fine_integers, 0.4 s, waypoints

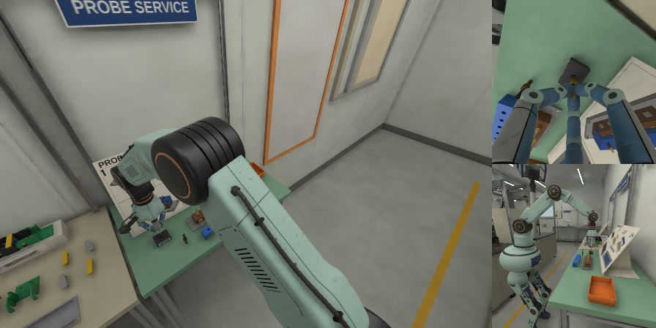R 546 136 952, 0 0 -100, 100 0 0, 2, tips 0 -10 146, 8 4 145, -8 4 145. Base. Camera 38 155 1553, 61 -50 -62, -63 -77 0
54641,13567,95199,-22225,-22191,66,245,0,-962,14563,814,442,14517,-778,412,14512,0,0,0

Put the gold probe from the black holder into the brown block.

54607,12222,100844,-22220,-22188,79,0,0,-418,14269,72,39,14125,-83,8,14114,-7,4,-1
